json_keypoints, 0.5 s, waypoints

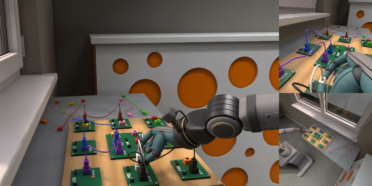R 565 -13 848, 69 -4 -73, 0 -100 6, 3, tips 15 27 90, 17 48 92, 6 37 53. Base. Camera 671 601 1133, -17 -96 -22, -98 18 -1
{"arm": {"points": [482.7, -7.9, 934.8, 565.2, -1.7, 847.1, 565.1, -24.5, 848.4], "thumb": [14.7, 27.2, 90.4], "index": [16.8, 47.9, 92.2], "middle": [5.7, 37.4, 53.0]}, "base": [0.0, 0.0, 0.000]}

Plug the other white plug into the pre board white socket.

{"arm": {"points": [483.0, -8.4, 929.5, 564.8, -3.4, 841.2, 565.7, -23.3, 843.3], "thumb": [17.7, 48.3, 78.5], "index": [19.7, 29.0, 78.2], "middle": [5.7, 37.3, 52.4]}, "base": [0.1, 0.1, 0.000]}
